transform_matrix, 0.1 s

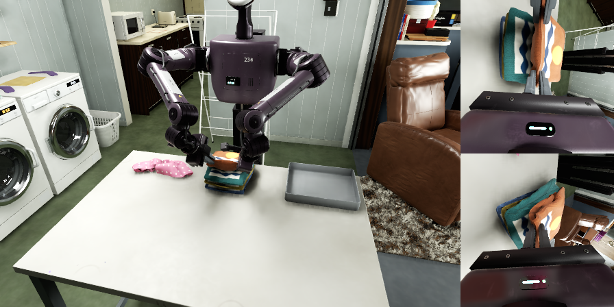R 460 -51 917, -57 34 -74, -79 2 62, 7. L 462 62 916, -58 -34 -74, -79 3 61, 7. Base. Camera 1385 239 1513, -84 -20 -51, -22 98 -1
right matrix: -0.228 -0.786 -0.574 0.460 -0.939 0.022 0.344 -0.051 -0.258 0.617 -0.743 0.917; gripper: 0.007
left matrix: 0.187 -0.790 -0.583 0.462 -0.940 0.028 -0.339 0.062 0.284 0.612 -0.738 0.916; gripper: 0.007
base: 0.000 0.000 0.000

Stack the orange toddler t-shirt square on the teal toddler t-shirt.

right matrix: -0.230 -0.786 -0.574 0.467 -0.939 0.023 0.344 -0.051 -0.257 0.618 -0.743 0.908; gripper: 0.006
left matrix: 0.192 -0.778 -0.598 0.469 -0.941 0.026 -0.337 0.062 0.278 0.628 -0.727 0.907; gripper: 0.006
